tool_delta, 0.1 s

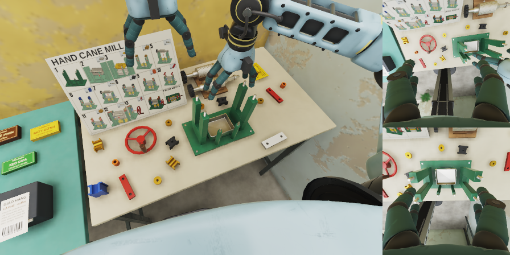R 109 388 363, 0 100 1, 93 0 36, 112, tips 19 -64 131, 19 64 131, -19 64 131, -19 -64 132. L -67 253 336, 0 100 0, 97 0 23, 112, tips 19 66 131, 19 -66 131, -19 -66 131, -19 66 131. Base. Camera 650, 0 87 50, 100 0 0

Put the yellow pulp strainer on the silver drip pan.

R499497499500500500499t500501500i500500500m500500500r500500500 L499497499500500500500 B514486495
